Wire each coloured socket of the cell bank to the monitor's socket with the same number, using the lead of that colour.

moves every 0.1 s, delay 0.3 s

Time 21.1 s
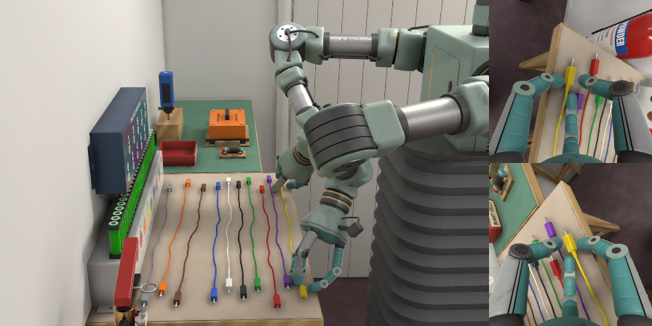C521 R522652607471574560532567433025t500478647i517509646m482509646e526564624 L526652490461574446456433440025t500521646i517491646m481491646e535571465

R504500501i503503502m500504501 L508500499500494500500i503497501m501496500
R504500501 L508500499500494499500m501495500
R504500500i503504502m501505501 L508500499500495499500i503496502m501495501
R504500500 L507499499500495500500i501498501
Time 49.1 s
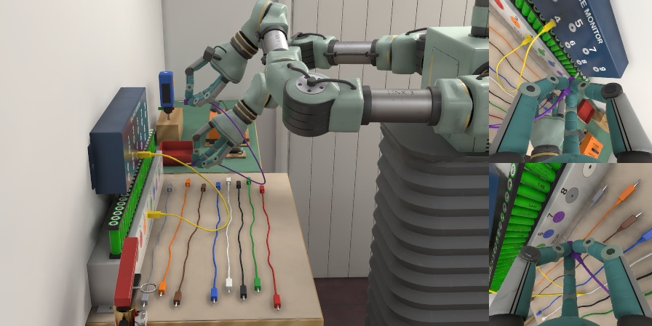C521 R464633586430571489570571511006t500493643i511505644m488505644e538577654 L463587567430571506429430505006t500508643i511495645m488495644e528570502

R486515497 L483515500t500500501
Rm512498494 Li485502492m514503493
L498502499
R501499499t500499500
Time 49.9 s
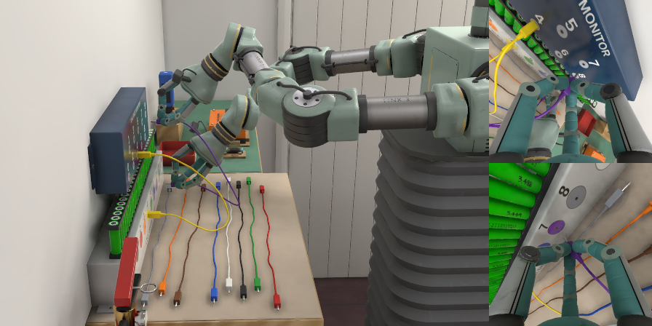C521 R456641584430571489570571511006t500492643i511505645m488505644e535583648 L453595568430571506429429506006t500508644i511495645m488495644e528575507

Lm514502493
L503498498
Lt500501500
hold
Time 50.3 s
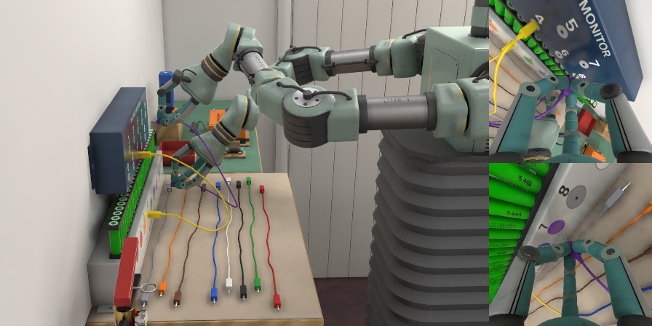C521 R456641584430571489570571511006t500492643i511505645m488505644e535583648 L452595568430571506429429506006t500508644i511495645m489495644e528575507

hold
L502498499
hold
Ri487499493
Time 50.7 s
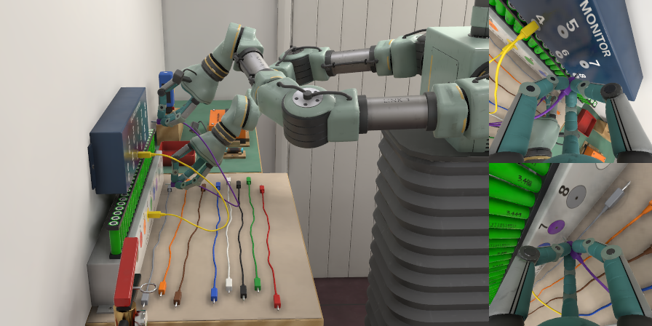C521 R456641584430571489570571511006t500492643i511505645m488505644e535583648 L453595568430571506429429506007t500509644i511495645m489495644e528575506

R501498499
R497498499 L498498499
R493498498500501500500 L495498499500499499500m513503493
R490498497 L492498499
R490498498 L492498499500499498500i484501492
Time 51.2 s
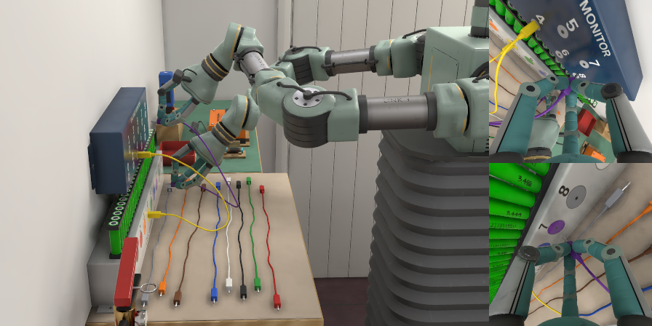C521 R456641584430571489570571511006t500492643i511505644m488505644e535583648 L453595568430571506429429506007t500509644i511495645m489495644e528575506

R492498498500501500500 L492498499500499499500
R493498499 L493498499
R494498498 L494498498
R494498499 L496498498
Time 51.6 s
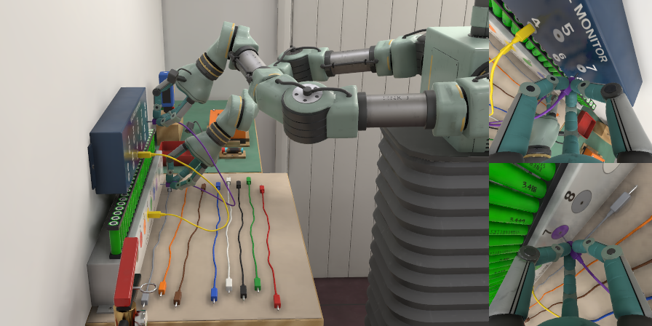C521 R452641584430571490570571510006t500492643i511505644m488505644e534583645 L449595568431572505428431505007t500509644i511495645m488495644e529573509

L498498499
L500499499
Li485501492
Lt500496498i490505495m510504495
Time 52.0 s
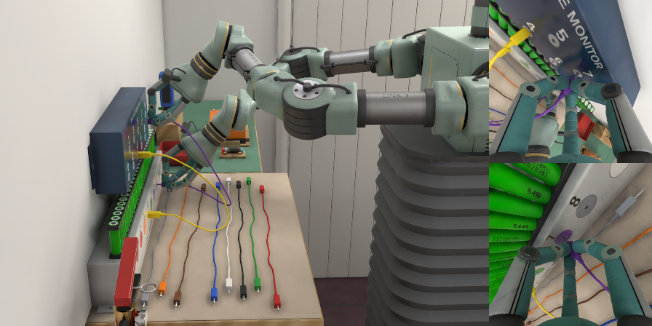C521 R450641584430571490570571510006t500492643i511505644m488505644e533583644 L447595568431572505428431505007t500509644i511495645m488495644e529573511

hold
hold
R500498499t500504498i482496490m517495490 L500499498t500494496i484506490m515507491
R498498499t500505498i481496490m518495490 L498499498t500493496i482507489m517507490
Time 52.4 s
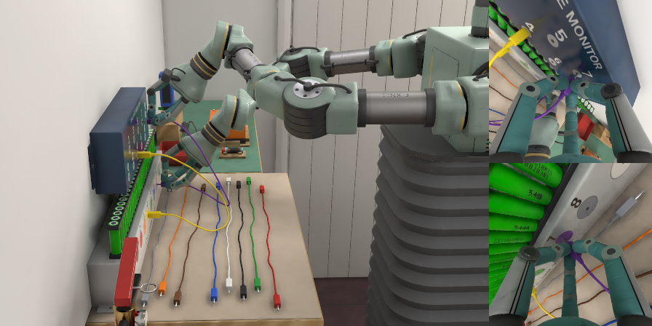C521 R450641584430571490570571510006t500492643i511505644m488505644e533583644 L447595568431572505428431505006t500507643i512496645m488495644e529573511

R496498499i481496489 L496499498m517507490
R495499499i481495489m518495490 L495499498
R494499499 L494500497t500495497
R493499499 L493500496t500496498i482507489
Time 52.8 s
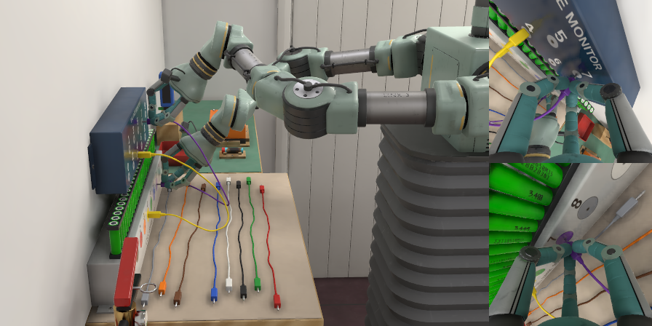C521 R449641584430571490570571510004t500494642i511505644m489505644e533582643 L447595568431572505428431505004t500506642i511496644m488495644e529572511

L493501496m518507490
Rt500502499i480495489 Lm518506490
L497501497i482507489
hold
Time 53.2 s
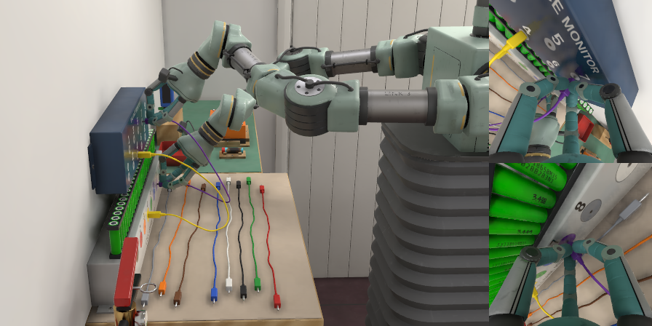C521 R448640584430571490570571510004t500495642i511505644m489505644e533582642 L445595567431572505428431505004t500505642i511495644m488495644e529572512

Ri481495489m519494489 Lt500497499
Lm519506489
Rm519495489 Li481507489
Lt500498499
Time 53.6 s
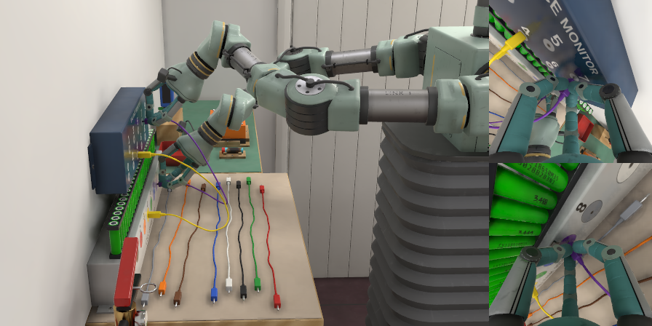C521 R448640584430571490570571510004t500495642i511506644m489505644e533582642 L445595567431572505428431505003t500505642i511495644m488495644e529572512

Ri485495492m515495492 Li485505492m515505492
R498499500t500501500i494498497m506498497 L499500498t500499499i494502497m506502497
R500499500t500499500i501500500m499500500 L500499499t500501500i501500500m499500500
Rt500498500i501501500m499501500 L501498499t500502500i502499500m499499500
Rt500496500i502501500m499501500 Lt500504501i502499500m498499500
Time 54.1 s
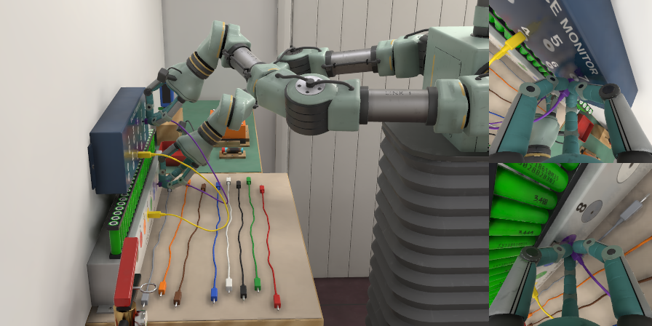C521 R448640584430571490570571510004t500495642i511506644m489506644e533582642 L445594567431572505428431505004t500505642i511495644m488495644e529572512

R502498499
Lm499499500
hold
R503498500 L503498498500500501500m502501500
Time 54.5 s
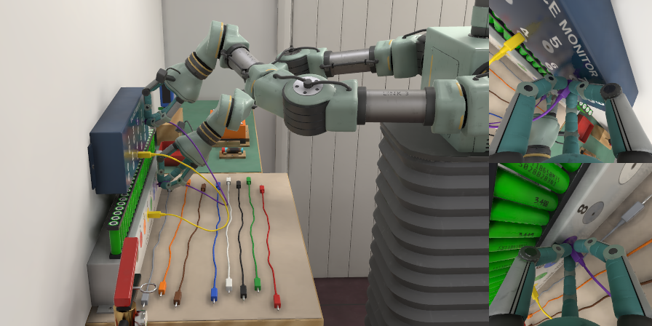C521 R447641584430571490570571510010t500492642i514507644m486506644e533582642 L444595567431572505428431505010t500508642i513493645m486494645e529571512

R505500500500501506500i499499500 L505500498500499507500
R508503499499503514500 L508503499500497514500
R511504499499504520500i499499500 L511504500501496521500
R513504498498504523500i499500500 L513504501501496524500
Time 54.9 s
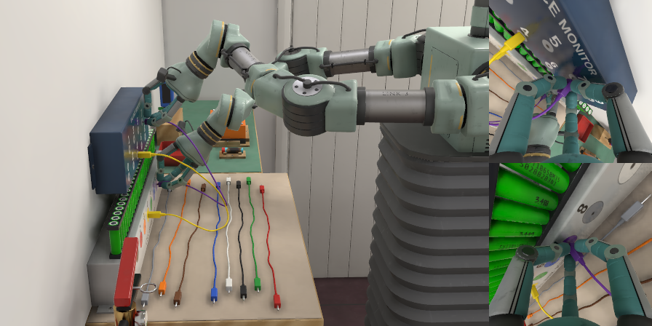C521 R447640584430571490570571510011t500491642i514507644m486507644e533583643 L445594567430572505428430505010t500508642i514493645m486494645e529572511

R513503498498504524500 L513504500501496525500
R513503498498504525500 L513504500501496524500i499501500
R513504498498505525500t500501500 L513504500501495524500
R512503498498504524500 L512504501501496523500
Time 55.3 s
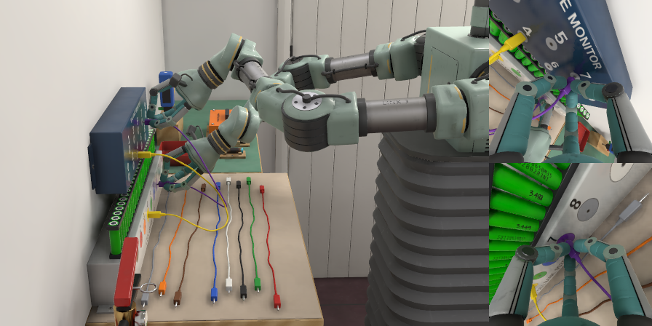C521 R450641584416554493554584506010t500491642i513506645m486507644e537593646 L447595567416554502446416502010t500508642i514493645m487495645e529581505

R510502498498503517500m502499499 L509503501501497518500t500503501i500499500m499499500
Rm502499500 Lt500506502i502498501m498498501
R503498499500501504500t500494502i501501501m499501501 Lt500508503m497497501
Rt500495504i501501502m498502502 L502499498t500503503i500499502m500498502
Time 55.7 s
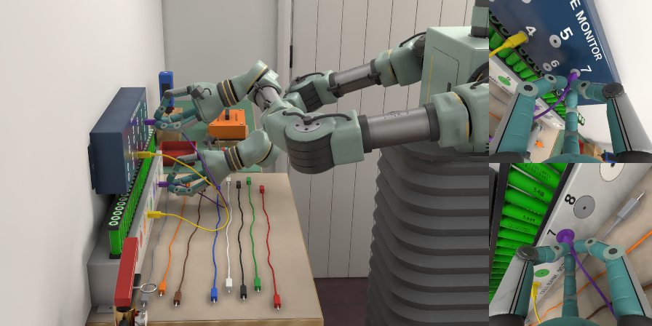C521 R453642584405530496530595502010t500491642i513507645m486507644e543607646 L451596568405530497470405499009t500509642i513494645m487495645e531590504

R501499499t500497504i499500502m501501502 Lt500500502i498501501m502500501
Ri498499501 Lt500497501i497501501m503501501
Rt500503501i496498500m503498501 Lt500496500i495502500m504502500
Rt500503500i496498500m504498500 Lt500496500i495502500m504502500
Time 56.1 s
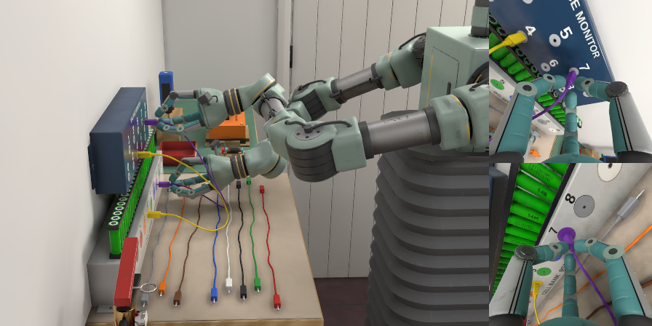C521 R454642584403524497524597501014t500487646i514508646m486508646e543608645 L451597568403524497476403499016t500515646i514492647m486492646e531591504

Rt500503498i496498498m503498498 Lt500497499i495503498m504502498
Rt500511494i487492492m513492492 Lt500489494i485509490m515508491
Rt500510495 Lt500482489i477514482m523513483
Ri488493493m512494493 Lt500488493i482510488m518510488
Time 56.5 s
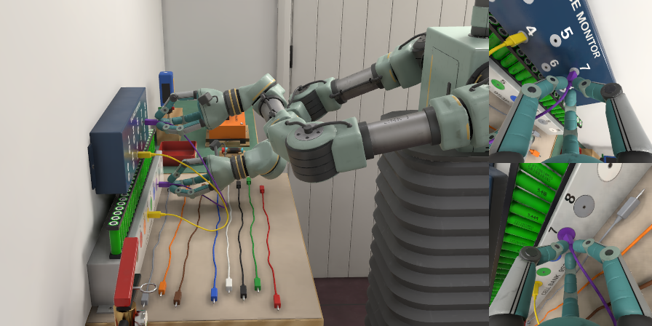C521 R454642584403524497524597501006t500490646i510506646m490506646e543608645 L451597568403524497476403499006t500510646i509494647m490494646e531591504

R500499499t500511494i483491489m516491490 L500499499t500488493i482510488m518510488
R497499499 L498499498t500487493i481510487m519510487
R495499500 L495500497
R492499500t500512493i483491488m517491488 L492500497t500486491i479511485m521511485
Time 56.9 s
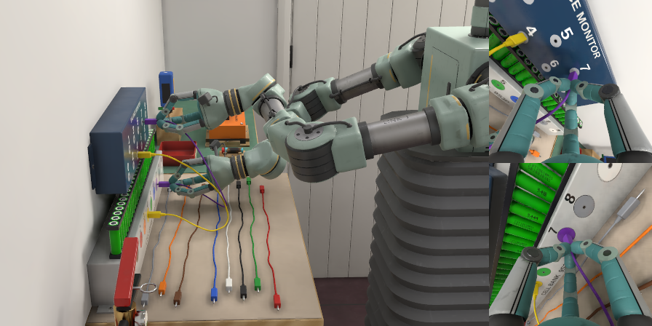C521 R454642584403524497524597501001t500493645i508504645m492504645e543608645 L451597568403524497476403499000t500507644i508497645m492497645e531591504

R490498500t500513492i481490486m518490487 L490500496
R488498500t500514492i480489486m519489487 L488500496t500487492i480511486m520510486
R487498500m519489486 L486500495
R487498500 L484500494
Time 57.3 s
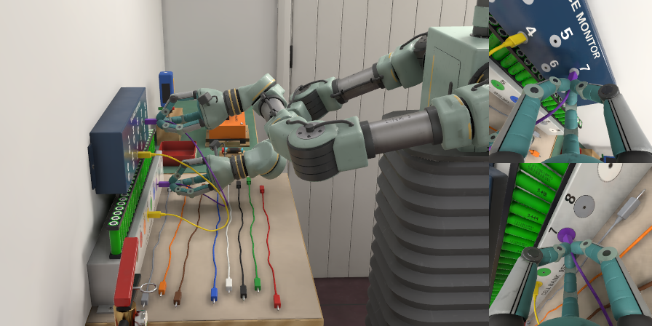C521 R454642584403524497524597501000t500493644i508504645m492504645e543608645 L451597568403524497476403499000t500506644i507496645m492497645e531591504

hold
hold
hold
R487498501 Lt500486492i479512485m521511485
